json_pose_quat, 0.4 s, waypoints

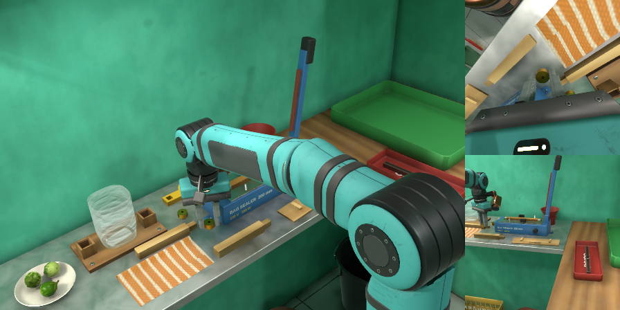R 577 -256 894, 0 0 -100, 76 65 0, 26. Camera 29 486 1656, 45 -72 -53, -87 -49 -7
{"arm": {"position": [0.577, -0.256, 0.894], "rotation": [0.002, -0.421, -0.907, 0.000], "gripper": 0.026}}

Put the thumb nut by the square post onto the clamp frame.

{"arm": {"position": [0.569, -0.300, 0.975], "rotation": [0.001, -0.233, -0.973, -0.001], "gripper": 0.020}}
